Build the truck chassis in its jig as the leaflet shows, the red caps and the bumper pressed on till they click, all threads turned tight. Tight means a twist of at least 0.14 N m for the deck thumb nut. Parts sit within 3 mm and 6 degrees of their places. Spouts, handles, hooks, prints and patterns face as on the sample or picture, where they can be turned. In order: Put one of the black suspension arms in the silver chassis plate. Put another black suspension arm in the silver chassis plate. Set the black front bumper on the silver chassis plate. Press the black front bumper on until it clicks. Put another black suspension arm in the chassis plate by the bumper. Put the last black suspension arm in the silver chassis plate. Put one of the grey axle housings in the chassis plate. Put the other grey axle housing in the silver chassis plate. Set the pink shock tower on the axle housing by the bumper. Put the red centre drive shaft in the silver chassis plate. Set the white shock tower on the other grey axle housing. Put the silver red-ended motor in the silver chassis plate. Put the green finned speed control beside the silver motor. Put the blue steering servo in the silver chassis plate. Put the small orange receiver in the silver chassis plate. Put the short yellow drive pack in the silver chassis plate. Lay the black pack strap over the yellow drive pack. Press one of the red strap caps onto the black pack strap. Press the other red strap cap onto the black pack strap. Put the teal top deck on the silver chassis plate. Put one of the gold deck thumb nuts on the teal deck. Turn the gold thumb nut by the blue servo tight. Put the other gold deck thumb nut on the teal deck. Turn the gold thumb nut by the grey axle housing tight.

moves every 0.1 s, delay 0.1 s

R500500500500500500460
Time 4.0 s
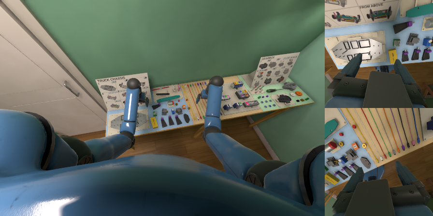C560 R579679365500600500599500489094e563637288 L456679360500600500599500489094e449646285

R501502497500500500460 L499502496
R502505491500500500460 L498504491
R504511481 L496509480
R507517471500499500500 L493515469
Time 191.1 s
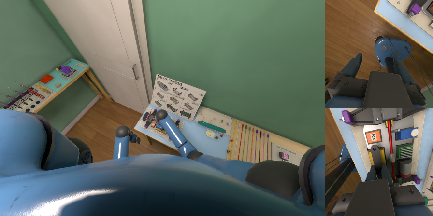C560 R497713326500600500544500590019e541649260 L442708298500600500599500489094e449644218

R500505500
R500504500
R500504500
R500505500
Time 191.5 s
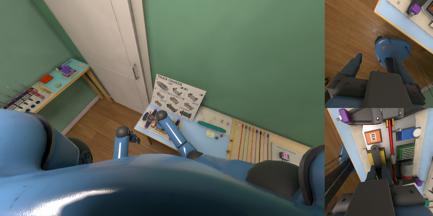C560 R497715326500600500544500590019e541649260 L442708298500600500599500489094e449644218

R500504500
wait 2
R500500499500500500510
R500500499500500500509
R500500500
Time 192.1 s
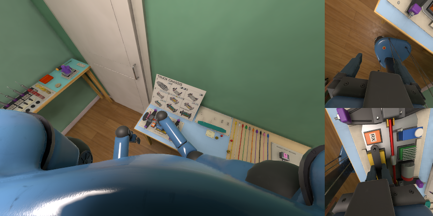C560 R497717326500600500544500590019e541649260 L442708298500600500599500489094e449644218

hold
hold
R500500500
hold
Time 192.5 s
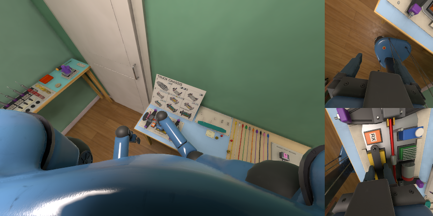C560 R497717326500600500544500590028e541649260 L442708298500600500599500489094e449644218

hold
R500494500
R501487500
R504477499500502500500
R510468499500504500500
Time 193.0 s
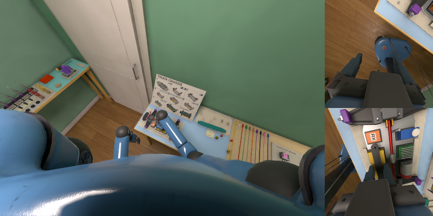C560 R497713326500600500545500589028e541649259 L442708298500600500599500489094e449644218

R521466498500508500500
R533469496500512500500
R546478495500516500500
R557488493499520500500
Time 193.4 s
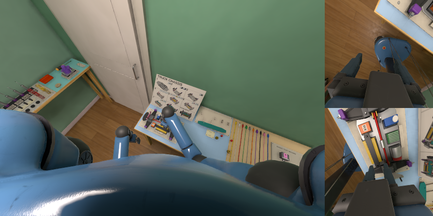C560 R509699325499600501557500582028e545650255 L442708298500600500599500489094e449644218

R562496492499522499500
R563499493500523499500
R563500493500523499500
R563501493500523499500
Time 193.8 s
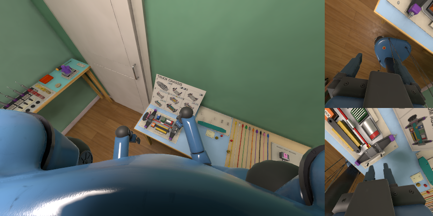C560 R535696322499600500581500559028e551651246 L442708298500600500599500489094e448644218

R563501493500523499500
R563501493500523499500
R563501493500523499500
R564500493500523499500
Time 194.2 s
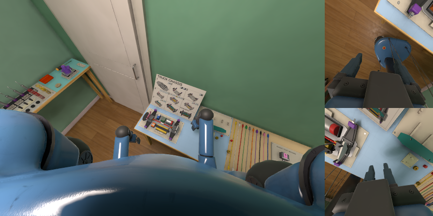C560 R563697319499600500596501527028e553651241 L442708298500600500599500489094e449644218

R564500493500523499500
R564501493499522499500
R564504493499523499500
R563509493500523499500
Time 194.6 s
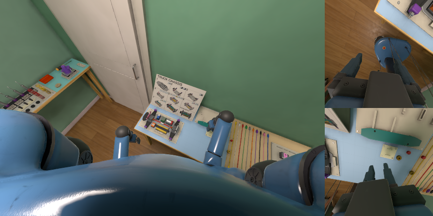C560 R591697316499600500600501493028e555651245 L442708298500600500599500489094e449644218

R559519494500521499500
R554528494500519499500
R542534495500515499500
R529534497500510499500
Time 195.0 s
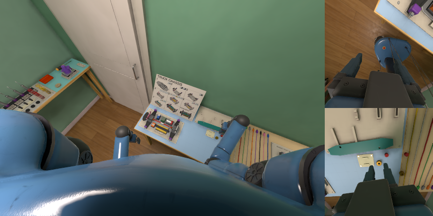C560 R616707313499600500593501463028e562650252 L442708298500600500599500489094e449644218

R516525498500506499500
R506515499
R502507500
hold
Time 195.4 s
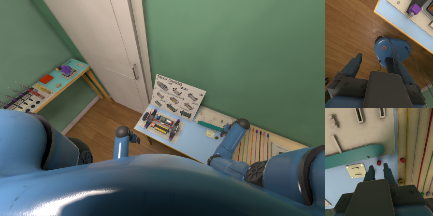C560 R621716312500600500590500456028e566649255 L442708298500600500599500489094e448644218

R500501500
hold
hold
hold
hold
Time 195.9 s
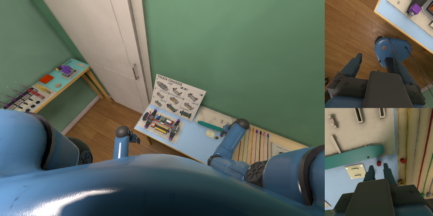C560 R622717312500600500590500456028e566649255 L442708298500600500599500489094e448644218

R500503499
R500507499
R500512500
R500515500
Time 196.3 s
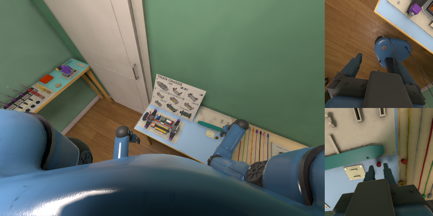C560 R622719312500600500590500456028e566649255 L442708298500600500599500489094e449644218

R500514500
R500509500
hold
hold
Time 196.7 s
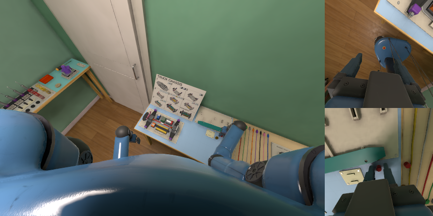C560 R622724312500600500590500456028e567649256 L442708298500600500599500489094e448644218

R500500500500500500472
hold
hold
hold
hold
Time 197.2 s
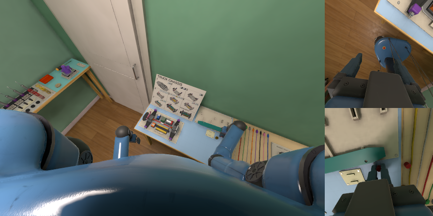C560 R622724312500600500590500456014e567649256 L442708298500600500599500489094e449644218

hold
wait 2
R500494499
R499487500
R494478501
